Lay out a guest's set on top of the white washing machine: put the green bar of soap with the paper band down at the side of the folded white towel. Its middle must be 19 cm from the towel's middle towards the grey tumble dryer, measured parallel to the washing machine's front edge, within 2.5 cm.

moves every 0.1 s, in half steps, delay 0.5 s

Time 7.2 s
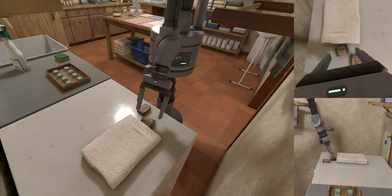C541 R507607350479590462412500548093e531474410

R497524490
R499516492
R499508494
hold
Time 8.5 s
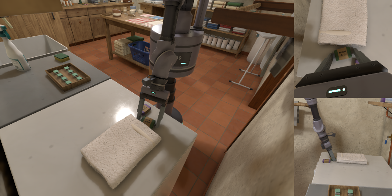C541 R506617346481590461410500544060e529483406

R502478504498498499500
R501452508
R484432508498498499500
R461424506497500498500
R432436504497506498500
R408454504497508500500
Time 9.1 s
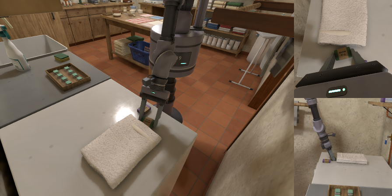C541 R506615346481590460410500543059e529482406

R423476500499506502500
R464492501
R493500502
hold
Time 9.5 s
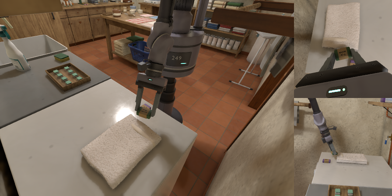C541 R496599348482589458411503545059e525471414

hold
hold
R477500501
R453498503
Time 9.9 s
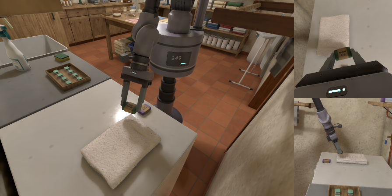C541 R488597347480589458412502547059e521470416

R432498502498502499500
R418502504
R410508503
R407512501499502502500
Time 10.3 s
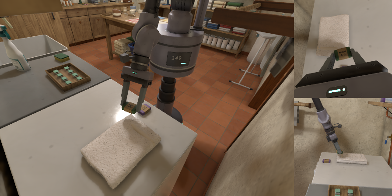C541 R485597348480589459412502547059e519470416

R409522502500502503500
R416530503502500504500
R430540503502498504500
R447544501503496502500
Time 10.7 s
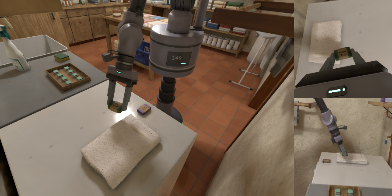C541 R467598348481589459412503547059e510475419

R468540499502496501500
R484532501502496501500
R494518501
hold
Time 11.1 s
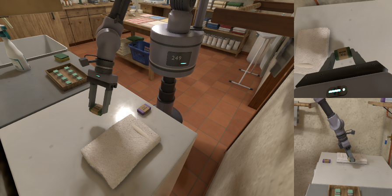C541 R451604349480589460412501547059e500486420

hold
hold
R501514498
R500528500
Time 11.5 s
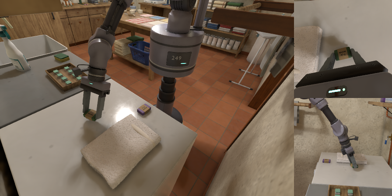C541 R446611349481590461410500544059e497494419

R500528500
R500520500
hold
hold
R500500500
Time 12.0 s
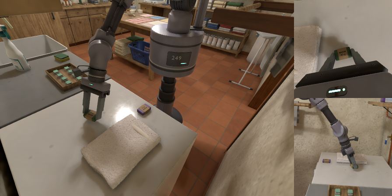C541 R447613349481590461410500544059e497497419

hold
R500500500500500500516
hold
hold
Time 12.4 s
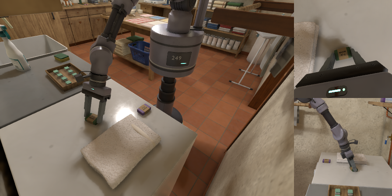C541 R447617349481590461410500544059e496499418

hold
R502496501500500500503
R504476508
R506452512500500500506
R506428515
R506414515501500498507
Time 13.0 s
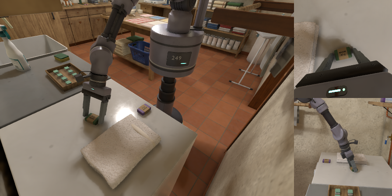C541 R447617349481590461410500544075e496499418

R506418509
R502432504
R500462503
R499488502
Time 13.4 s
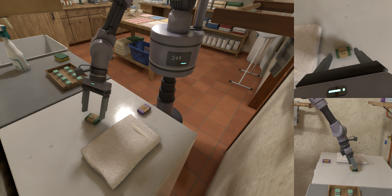C541 R448604351480590460410500544091e498489420

hold
hold
hold
hold
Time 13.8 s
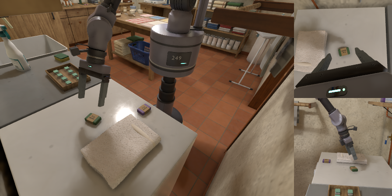C541 R448593353481590461410500544091e501478424

hold
hold
hold
hold
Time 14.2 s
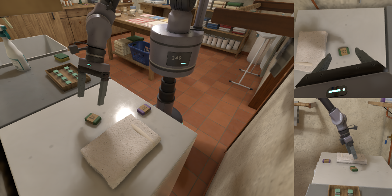C541 R448593353481590461410500544091e501478424

hold
hold
hold
hold
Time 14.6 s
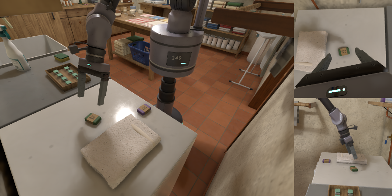C541 R448593353481590461410500544091e501478424

hold
hold
hold
hold
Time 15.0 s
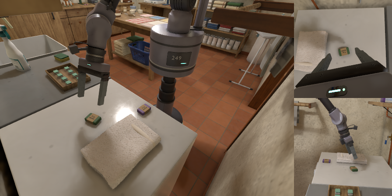C541 R448593353481590461410500544091e501478424

done
